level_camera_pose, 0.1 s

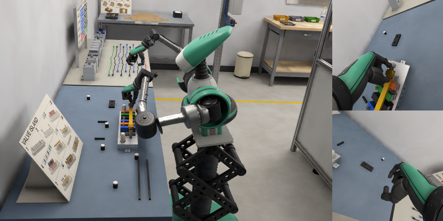R -143 672 1977, 0 100 -2, -100 0 -9, 16, tips 17 25 106, 17 68 108, 7 44 74, -10 40 66, -21 39 59. L -139 787 1685, 0 100 0, 82 0 -57, 4, tips 2 -31 125, 28 -56 126, 7 -44 70, -10 -42 62, -21 -41 57. Base. Camera 897, 3 44 90, 100 -7 0
R464668744500600498400500491016t500500500i500500500m500500500r500500500l500500500 L465697671500600500582500443004t500500500i500500500m500500500r500500500l500500500 B500500500

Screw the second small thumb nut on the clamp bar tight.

Rr500500499 L465697672500600500582500443005t496500499i505496500m500500499
